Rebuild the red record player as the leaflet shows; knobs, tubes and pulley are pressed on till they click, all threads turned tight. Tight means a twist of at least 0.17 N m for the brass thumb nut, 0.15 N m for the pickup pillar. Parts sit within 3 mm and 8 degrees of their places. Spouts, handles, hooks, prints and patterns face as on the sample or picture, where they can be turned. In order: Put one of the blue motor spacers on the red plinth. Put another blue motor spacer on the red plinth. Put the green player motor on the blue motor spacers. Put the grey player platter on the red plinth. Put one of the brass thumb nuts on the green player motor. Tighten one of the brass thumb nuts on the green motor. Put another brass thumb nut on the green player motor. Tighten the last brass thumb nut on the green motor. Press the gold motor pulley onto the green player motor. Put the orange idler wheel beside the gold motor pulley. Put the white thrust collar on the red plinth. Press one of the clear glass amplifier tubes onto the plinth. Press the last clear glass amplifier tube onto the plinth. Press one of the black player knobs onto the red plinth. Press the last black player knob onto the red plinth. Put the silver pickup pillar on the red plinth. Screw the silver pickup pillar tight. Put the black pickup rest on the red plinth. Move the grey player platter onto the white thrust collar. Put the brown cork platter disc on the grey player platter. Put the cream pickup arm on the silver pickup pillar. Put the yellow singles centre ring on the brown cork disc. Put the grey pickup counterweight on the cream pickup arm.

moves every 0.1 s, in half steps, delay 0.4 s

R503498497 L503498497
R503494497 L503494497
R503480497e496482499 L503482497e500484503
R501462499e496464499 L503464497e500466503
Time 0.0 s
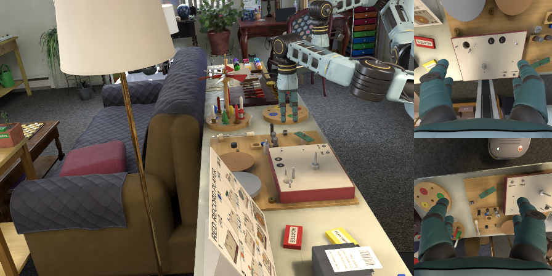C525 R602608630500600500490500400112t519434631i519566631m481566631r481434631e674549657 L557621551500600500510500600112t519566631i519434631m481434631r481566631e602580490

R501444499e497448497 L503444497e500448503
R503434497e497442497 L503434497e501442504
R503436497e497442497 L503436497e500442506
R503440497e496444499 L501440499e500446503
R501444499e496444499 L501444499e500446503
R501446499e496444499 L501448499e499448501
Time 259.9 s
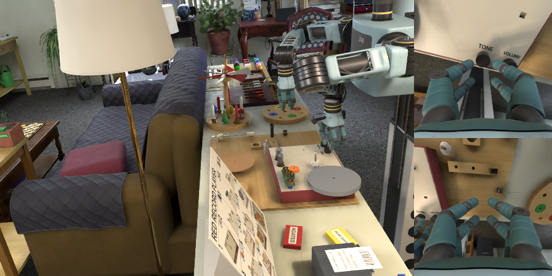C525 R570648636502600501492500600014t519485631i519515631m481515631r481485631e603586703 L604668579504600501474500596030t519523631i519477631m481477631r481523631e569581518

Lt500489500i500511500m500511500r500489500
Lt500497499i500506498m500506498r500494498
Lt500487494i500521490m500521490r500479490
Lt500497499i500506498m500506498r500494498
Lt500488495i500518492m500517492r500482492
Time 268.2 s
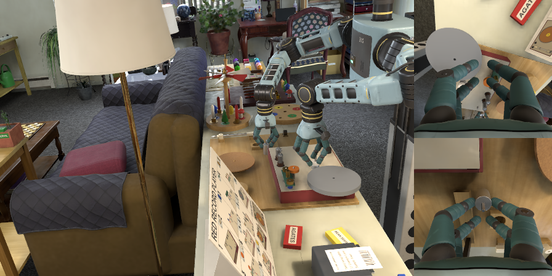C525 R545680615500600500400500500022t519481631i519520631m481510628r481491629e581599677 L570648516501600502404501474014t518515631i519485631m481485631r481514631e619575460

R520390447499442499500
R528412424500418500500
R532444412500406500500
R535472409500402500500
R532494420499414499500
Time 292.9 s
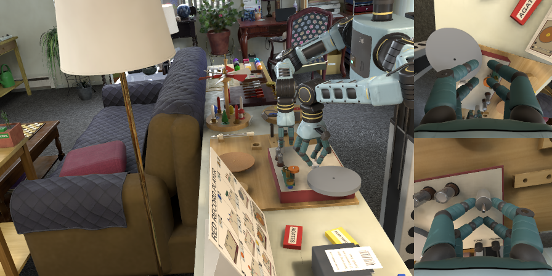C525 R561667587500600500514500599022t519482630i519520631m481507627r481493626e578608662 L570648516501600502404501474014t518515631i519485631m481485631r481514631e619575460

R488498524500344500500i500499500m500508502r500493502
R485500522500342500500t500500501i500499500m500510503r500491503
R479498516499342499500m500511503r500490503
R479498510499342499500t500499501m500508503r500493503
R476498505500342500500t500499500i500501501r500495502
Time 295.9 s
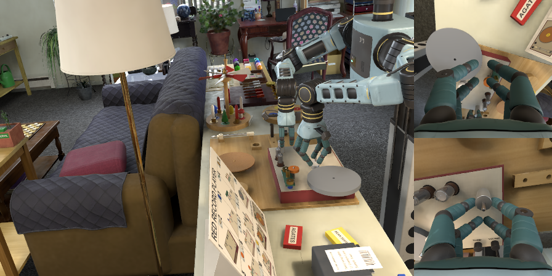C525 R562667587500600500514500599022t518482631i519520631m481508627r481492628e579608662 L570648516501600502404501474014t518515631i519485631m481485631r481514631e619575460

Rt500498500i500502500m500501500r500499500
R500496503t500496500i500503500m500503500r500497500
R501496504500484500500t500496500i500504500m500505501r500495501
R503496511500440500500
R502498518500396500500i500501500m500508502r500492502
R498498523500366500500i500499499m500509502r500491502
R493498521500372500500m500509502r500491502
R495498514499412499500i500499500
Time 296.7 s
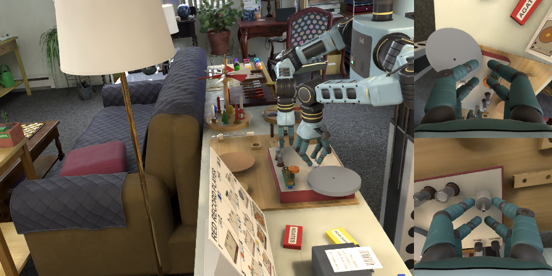C525 R561667587500600500514500599028t518479631i519523632m481510628r481490628e578608662 L570648516501600502404501474014t518515631i519485631m481485631r481514631e619575460

Rm500504501
Rr500498501
hold
hold
R503502503t501504500i500496500m500497500r500503500
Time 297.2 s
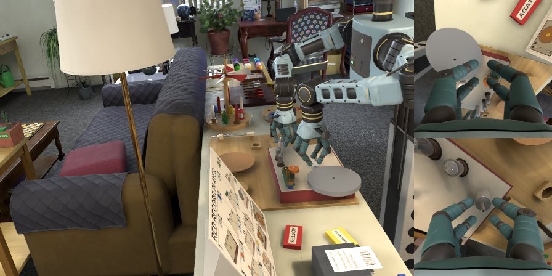C525 R561667591500600500441500581030t518477631i519523631m481521630r481479630e577602665 L570648516501600502404501474014t518515631i519485631m481485631r481514631e619575460

Rt501505500i500494500m500496501r500505500
R501504501t500505500r500505500
R501504501500504500500i500499500m500496500r500505500
R504504499501522501500t500501500i500497499m500499500r500501500
R507502496501546501500t500511496i500482493m500484494r500515494
R507500493500564500500t500521491i500468484m500471485r500528485
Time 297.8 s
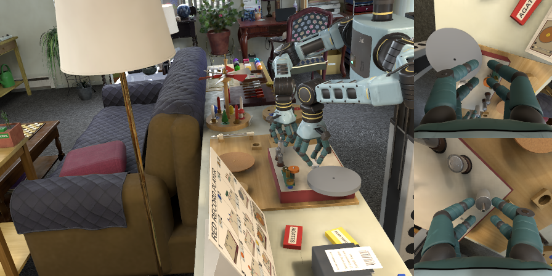C525 R560667591501600500436500577027t518479631i519522631m481522631r481478631e577602665 L570648516501600502404501474014t518515631i519485631m481485631r481514631e619575460

R505500491500568500500t500527486i500460476m500464477r500535478
R506500494500550500500t501525487m500476484r500523484
R504498499500530500500t501525488i500461478m500478486r500522486
Rt502524489i500462479r500521487
hold
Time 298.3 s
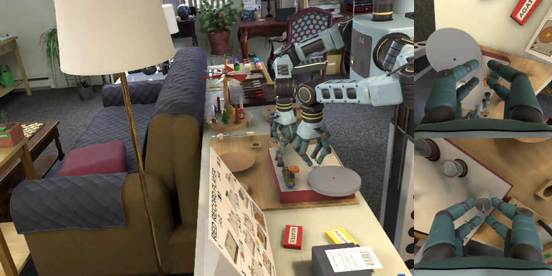C525 R561667590500600500452500588021t518482631i519519631m481506627r481494627e577604664 L570648516501600502404501474014t518515631i519485631m481485631r481514631e619575460

Ri499463479m500479487r500520487
Rt502523489i499464480m500480487r500520488
Rt501512495i499480492m500489494r500511494
Rt500501500i500499500m500500499r500501500
R501496501t500498500i500502500m500502500r500498500
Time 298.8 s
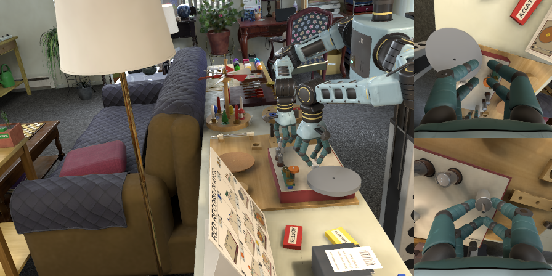C525 R561667589500600500472500596020t517483630i519519631m481505626r481495626e578605664 L570648516501600502404501474014t518515631i519485631m481485631r481514631e619575460

R501496501t500496500i500504500m500504500r500496500
R501484501t501494500i500506500m500510502r500489502
R501462501t502493500m500513503r500486503
R502436516500502500500t502497500i500502499m500512503r500487503
R501416542500506500500m500509502r500491502
R499426582500512500500i500499500r500494502
R498460623500518500500m500504501
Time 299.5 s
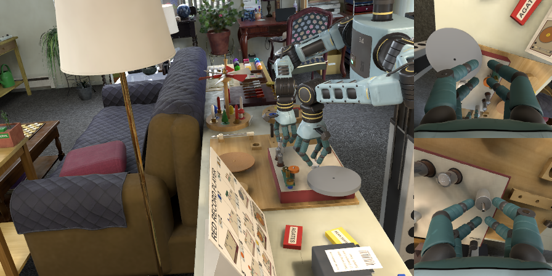C525 R561666589500600500473500596031t517477631i519524631m481513628r481488628e578605664 L570648516501600502404501474014t518515631i519485631m481485631r481514631e619575460

R496500651500522500500t500502500i500497500m500497500r500503500
R496530666500524500500t500511497i500483495m500484495r500517495
R498544667500524500500t500503499i500494498m500495499r500506498
R499548663503524500500t500512496i500481493m500483494r500518493
R499542643503520500500t500497502i500506503m500507503r500492503
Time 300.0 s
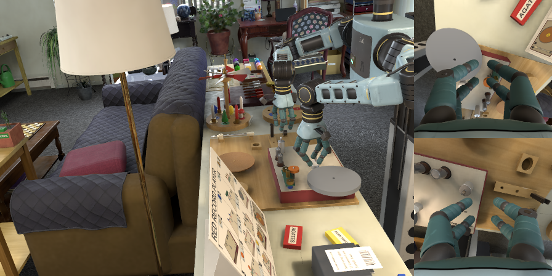C525 R561654602500600500480500598034t519475631i519525631m481524630r481476631e579599674 L570648516501600502404501474014t518515631i519485631m481485631r481514631e619575460

R499534613503516500500i500508503
R500522575500510500500r500488504
R499512541
hold
R501500504
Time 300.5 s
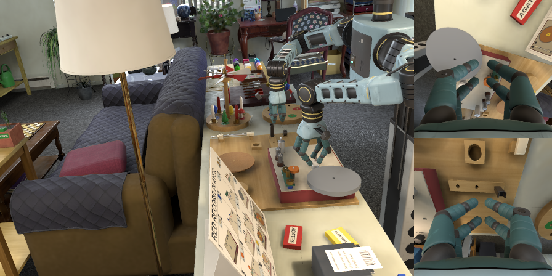C525 R560662634500600499495501600014t519483629i519513629m481513629r481487628e598596697 L570648517501600502404501474014t518515631i519485631m481485631r481514631e619575460

hold
hold
hold
hold
hold
hold
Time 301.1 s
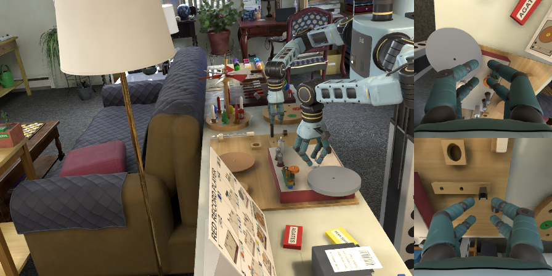C525 R559664641500600499499501600027t519479631i519522631m481521631r481479631e604594702 L570648517501600502404501474014t518515631i519485631m481485631r481514631e619575460

R501512501503496500500
R501526501503494500500
R501536501
R501536501500496500500
R501534501
R501530501t500505500i500495500m500495500r500505500
R501522501
R501512501t500505500m500495500r500505500
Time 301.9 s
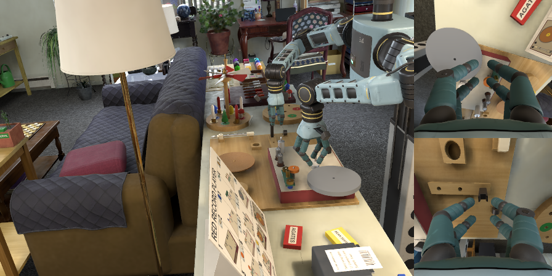C525 R559667641500600500497500600027t519479631i519522631m481521631r481479631e604595701 L570648517501600502404501474014t518515631i519485631m481485631r481514631e619575460

R503506500t500505500i500495500m500495500r500505500
Rt500505500i500495500m500495500r500505500
R503502500t500501500i500498500m500495500r500505500
Rt500499500i500501500m500495500r500505500
Rm500495500r500505500
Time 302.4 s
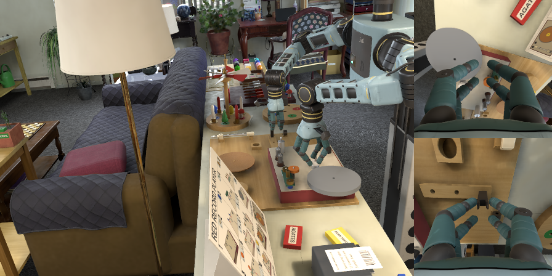C525 R559673642500600500495500600018t519483631i519517631m481517631r481483631e603597701 L570648517501600502404501474014t518515631i519485631m481485631r481514631e619575460

Rm500495500r500505500
Rm500495500r500505500
Rt500501500i500499500m500497500r500503500
Rt500507497i500489496m500491496r500508496
Rt500513495i500481492m500483491r500516491
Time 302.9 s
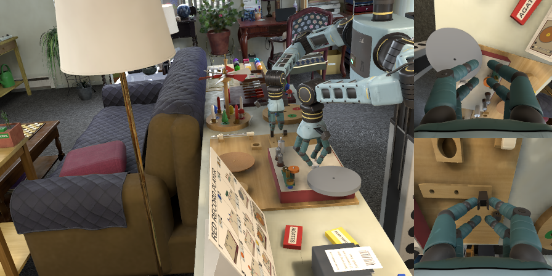C525 R559674642500600500495500600016t519484631i519517631m481510631r481490631e603598700 L570648517501600502404501474014t518515631i519485631m481485631r481514631e619575460

Rt500516493i500476489m500479487r500521487
hold
Rt500514494r500519489
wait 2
R501484501
R503468497
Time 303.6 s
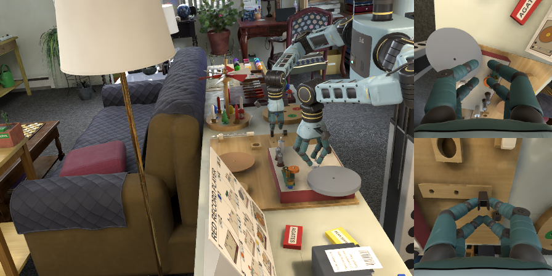C525 R559674642500600500495500600012t519487630i519515631m481505630r481495630e603598700 L570648517501600502404501474014t518515631i519485631m481485631r481514631e619575460

R510448481
R522438457
R537438419500502500500
R552448386
R562462363500504500500
R565472354500504500500
R566480356e420534398
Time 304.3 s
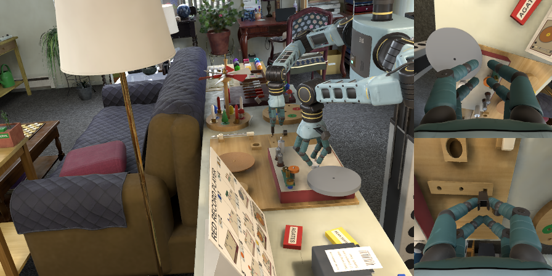C525 R560667639500600500495500600012t519487630i519515631m481505630r481495630e603596701 L570648517501600502404501474014t518515631i519485631m481485631r481514631e619575460

R565484360499504499500
R561490370
R557496383499504499500
R546506406
R534512430
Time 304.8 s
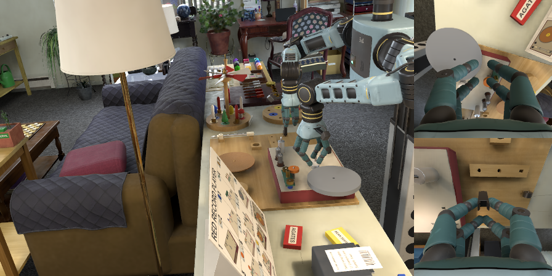C525 R572659613500600501498499600012t519487630i519515631m481505630r481495630e590602687 L570648516501600502404501474014t518515631i519485631m481485631r481514631e619575460

R522512460
R511508483499500501500
hold
hold
hold
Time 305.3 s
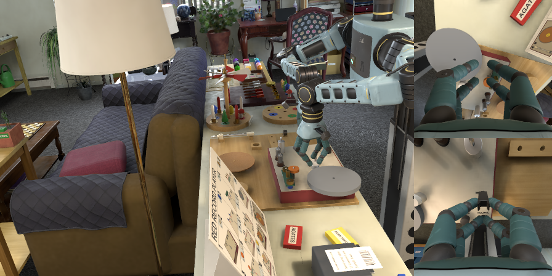C525 R581659592500600501500499600012t519487630i519515631m481505630r481495630e580607666 L570648516501600502404501474014t518515631i519485631m481485631r481514631e619575460

hold
hold
hold
hold
R503500503
R503504503
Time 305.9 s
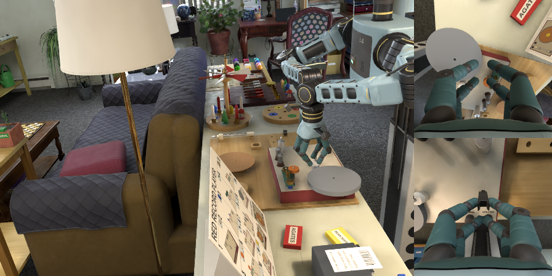C525 R583660588500600501500499600012t519487630i519515631m481505630r481495630e579608664 L570648516501600502404501474014t518515631i519485631m481485631r481514631e619575460

R503508503
R503510503499502499500
R503512503
R503512503
R503512503
R501512501
R501514501
R501514501
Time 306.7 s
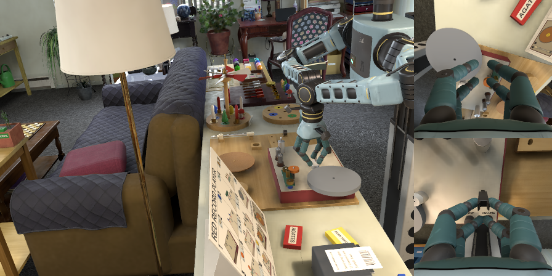C525 R583662588501600500501500600012t519487630i519515631m481505630r481495630e580609664 L570648516501600502404501474014t518515631i519485631m481485631r481514631e619575460

R503514503
R503512503
R501510501
R501506501499500501500
R501504501
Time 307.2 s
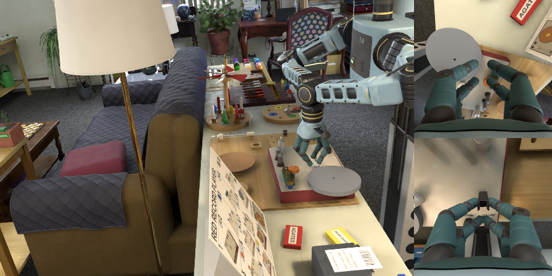C525 R583665588501600500501500600012t519487630i519515631m481505630r481495630e581610664 L570648516501600502404501474014t518515631i519485631m481485631r481514631e619575460

hold
hold
R501504501t500517493i500473486m500476485r500524485
R501506501t500526485i500461473m500465471r500535472
R501512501t500529482i500457467m500461465r500539466
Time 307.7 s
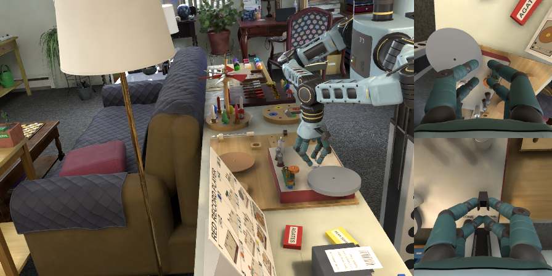C525 R583666588500600500501500600011t519487630i519514631m481505630r481495630e581610665 L570648516501600502404501474014t518515631i519485631m481485631r481514631e619575460

R503518503t500529482
R503518503m500461465
Rr500538466
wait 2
R503510503
R503506503t500523488i500466479m500468476r500532477
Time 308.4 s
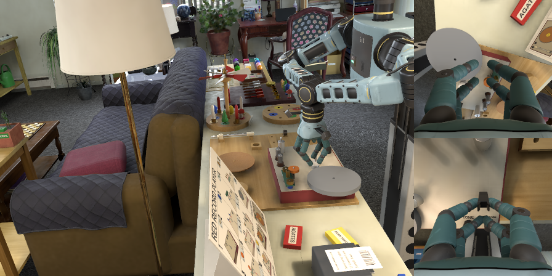C525 R583666588499600500501501600010t519488630i519514630m481504630r481495630e581611665 L570648516501600502404501474014t518515631i519485631m481485631r481514631e619575460

R503504503t500508497i500487495m500488494r500512494
Rt500499500i500501500m500501500r500499500
Rt500497500i500503500m500503500r500497500
Rt500495500i500505500m500505500r500495500
Rt500493501i500507500m500512500r500489500
Rt500493501r500489500
R501500501t500498501i500501501r500491501
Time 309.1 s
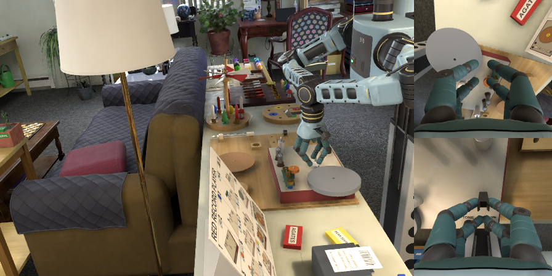C525 R583666588499600500501500600013t519486630i519515630m481506631r481494630e581611665 L570648516501600502404501474014t518515631i519485631m481485631r481514631e619575460

R501496501m500505500 L503500500500502500500t500506500i500494500m500494500r500507500
R501480501 L508510491500510500500t500516500i500485500m500484500r500516500
R501458501 L517522480499522501500
R501424499 L527540460499542501500m500490500
R504398490499502501500 L537556444499560501500i500495500
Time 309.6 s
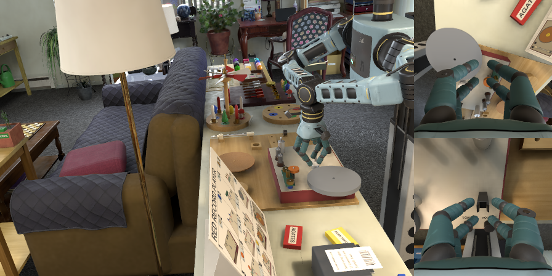C525 R583667588500600500501500600028t519478631i519522631m481517631r481482631e581611665 L570648516501600502404501474014t518515631i519485631m481485631r481514631e619575460

R513406454494510500500 L544568434499572501500r500502500
R524434415486518500500 L545570433496574501500
R532478383482524499500 L538560443497562503500
R534514369477528500500t500494500i500506500m500506500r500493500 L529544456497546503500
R536540365476528502500t500482500i500518500m500518500r500481500 L518524476499528501500
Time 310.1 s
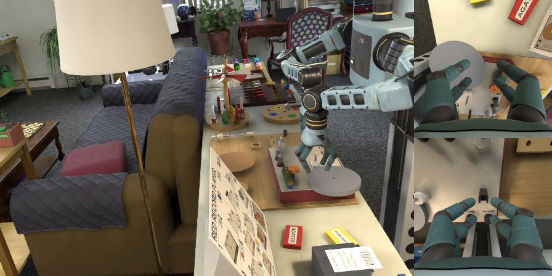C525 R583657588500600499501501600025t519480631i519520631m481520631r481481631e579608664 L573654511501600502400501493044t518531631i519471631m481470631r481530631e625578459

R537552366476528505500t500481500i500519500m500519500r500480500 L510510490
R536554371476528505500
R534552381477526506500e535540414
R528544402482522505500
R523532427485516505500
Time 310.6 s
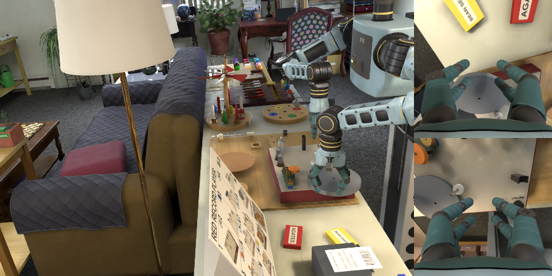C525 R588652566499599488516512598037t519473631i519526631m481526631r481474632e577610647 L580665500500600501405500532045t518531631i519470631m481470631r481530631e637582458

R513518457m500501500
hold
R503504497
hold
hold
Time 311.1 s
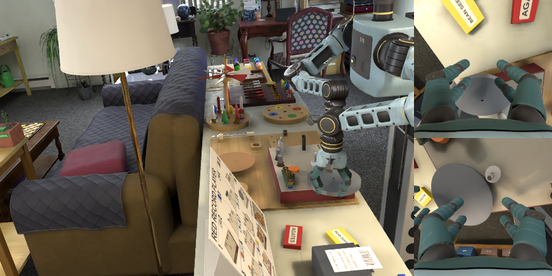C525 R594661544494597477531524592064t519460631i519540631m481540631r481460631e583616630 L580666499500600500406500534045t518531631i519470631m481470631r481530631e638582458

hold
hold
hold
hold
R501508501 L501508501
R503518503 L503518503
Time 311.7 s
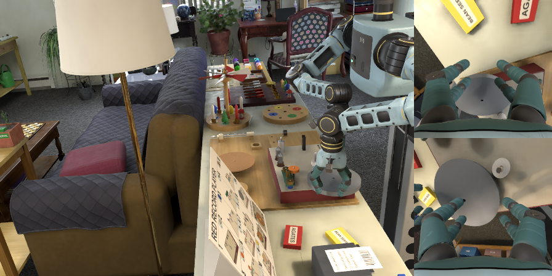C525 R595663540492596474533527590064t519460631i519540631m481540631r481460631e584617629 L580666499500600500406500534045t518531631i519470631m481470631r481530631e638582458

R503526503 L504526501
R503530503500500503500 L504530501
R503530503 L506530500
R501528501 L504528501
R500520497 L506520506
R498510493 L506512511
R497504489 L507504515
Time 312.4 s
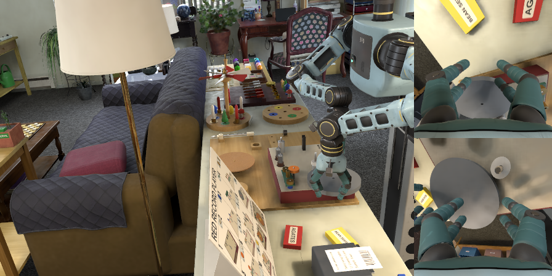C525 R595667540492596474533527590064t519460631i519540631m481540631r481460631e584618629 L580669499500600500406500534045t518531631i519470631m481470631r481530631e636582458

R498500487 L506500517
R497498489 L507498515
R498498490 L506498514
hold
hold
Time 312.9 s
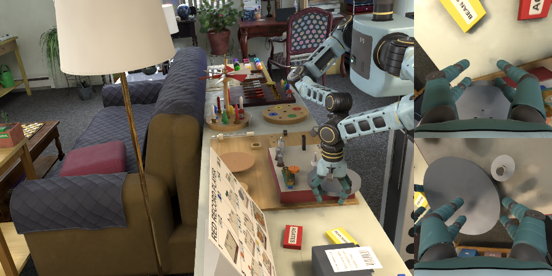C525 R595671539491596474533527590064t519460631i519540631m481540631r481460631e585619628 L581673500500600500406500534045t518531631i519470631m481470631r481530631e633582458

R500500497i500495500m500495501
Ri500494500m500493501
Ri500492500m500492501 Lm500499500
Ri500491500m500491501
R500500497i500490500m500490500 L504500507
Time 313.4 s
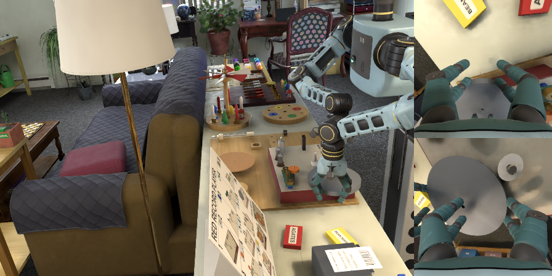C525 R594671537491596475533527591069t519460631i519545631m481545631r481460631e586619627 L582674502500600500406500534045t518531631i519470631m481470631r481531631e632582458

R499500496i500490500m500489500 L504500510r500500501
Ri500489500m500489500 L506498511m500499499
R497500494i500488500m500488500
Rm500487500
Ri500486500m500486500 Lm500499500
Rm500485500
Ri500485500m500484500
R500496494i500484500m500483500 Lm500499500
R500484494i500483499m500482499 L507484510r500500499
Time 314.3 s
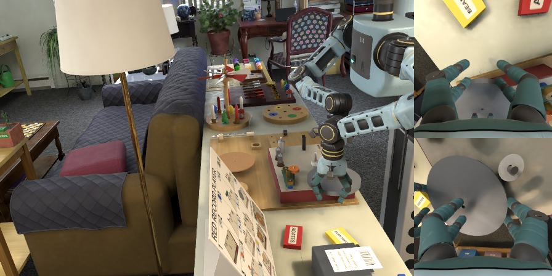C525 R594671537491597475533526591069t519460631i519545631m481545631r481460631e586618626 L582674502499600500406500534045t518531631i519470631m481470631r481531632e632582458

R500466494i500482500m500481499 L506466511
R499436496m500480499 L506436511
R497412500i500481499 L505412515
R493394510i500480499m500479499 L501396525
R489390523 L497392538
R478410549i500479498m500478498 L489414564
R469442573m500478498 L479442588
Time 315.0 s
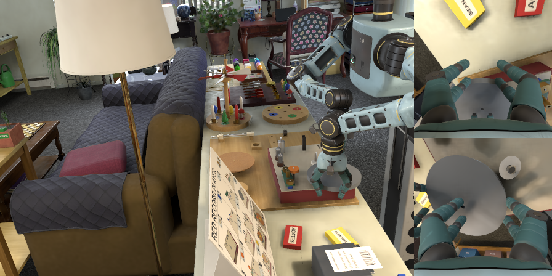C525 R594667537491597475533526591068t519460631i519544631m481545631r481460631e585617626 L581669502499600499406500534045t518531631i519470631m481469631r481530631e635582458

R461482590i500479498m500478498 L471482608
R459510594i500479498m500478498e495512601 L468510614
R465522583i500479498m500477498 L475522601m500499501
R476520563i500478498 L483522581
R485512536m500477497 L495514554r500500501
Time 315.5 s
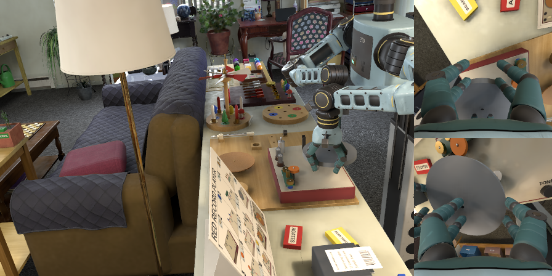C525 R591648546491596475533526591067t519460631i519543631m481543631r481460631e580612631 L578651511499600499406500534045t518531631i519470631m481469631r481531631e633580458

Rm500477497 L502506532
Ri500478498m500476497
Ri500477497 Lm500499500
Rm500476497
hold
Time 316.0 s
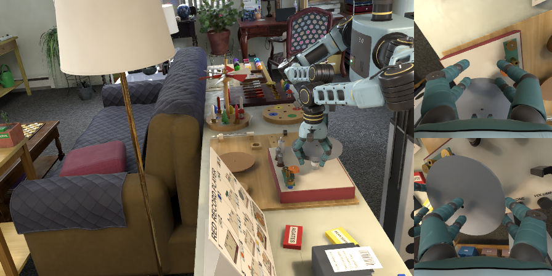C525 R585652561491596475533526591066t519460631i519542631m481542631r481460631e579614648 L573654526500600499406500534045t518531631i519470631m481469632r481531631e610577463

Ri500477497m500475497 Lm500499499r500499499
hold
Ri500476497
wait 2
R497498492m500475496 L507500513m500500499
R497502492i500476497m500474496 L506504511m500501500
